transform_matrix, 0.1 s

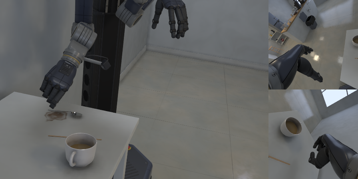R 396 -434 841, -16 -34 -93, 84 -55 6, 7, tips 17 32 107, 18 62 107, 6 45 72, -9 39 65, -22 40 58. L 422 -70 1076, 0 0 -100, -100 0 0, 96, tips 15 12 123, 21 -106 124, 4 -106 125, -13 -107 122, -28 -104 102. Camera 1261 -737 1292, -76 52 -38, 52 84 11
right matrix: 0.524 0.837 -0.160 0.396 0.766 -0.545 -0.341 -0.434 -0.372 0.056 -0.926 0.841; gripper: 0.007; thumb: 0.017 0.032 0.107; index: 0.018 0.062 0.107; middle: 0.006 0.045 0.072; ring: -0.009 0.039 0.065; little: -0.022 0.040 0.058
left matrix: 0.001 -1.000 -0.003 0.422 -1.000 -0.001 0.003 -0.070 -0.003 0.003 -1.000 1.076; gripper: 0.096; thumb: 0.015 0.012 0.123; index: 0.021 -0.106 0.124; middle: 0.004 -0.106 0.125; ring: -0.013 -0.107 0.122; little: -0.028 -0.104 0.102

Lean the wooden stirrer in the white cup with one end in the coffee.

right matrix: 0.522 0.850 -0.072 0.375 0.822 -0.524 -0.226 -0.424 -0.230 0.058 -0.971 0.814; thumb: 0.017 0.032 0.106; index: 0.018 0.061 0.107; middle: 0.006 0.045 0.073; ring: -0.010 0.040 0.066; little: -0.021 0.039 0.059
left matrix: 0.000 -1.000 -0.002 0.422 -1.000 0.000 0.001 -0.070 -0.001 0.002 -1.000 1.076
